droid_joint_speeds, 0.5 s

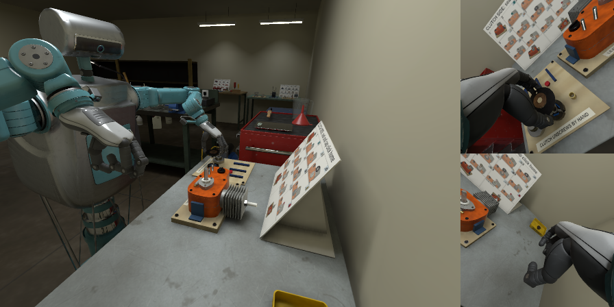R joints 98 69 -62 125 -106 90 -127, 475 -296 233, 0 0 -100, 100 -1 0, 27, tips 16 18 106, 16 76 108, 6 43 74. L joints 98 68 -94 136 50 -74 74, 456 246 90, 0 0 -100, -100 1 0, 64, tips 15 -7 125, 24 -86 126, 6 -85 126. Torso joints 252. Base. Camera 779 -577 430, -26 89 -37, 96 29 3

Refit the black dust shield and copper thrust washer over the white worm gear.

[0.00, 0.00, 0.00, 0.00, 0.00, 0.00, 0.00, 0.72, 0.000, 0.000, 0.000, 0.000, 0.000, 0.000, 0.000, 0.000, 0.000, 0.21, -0.30, 0.10, -0.20, 0.39, 0.12, -0.45, 0.35, 0.000, 0.000, 0.000, 0.000, 0.000, 0.000, 0.000, 0.000, 0.000, 0.001, 0.000, 0.000, 0.000]
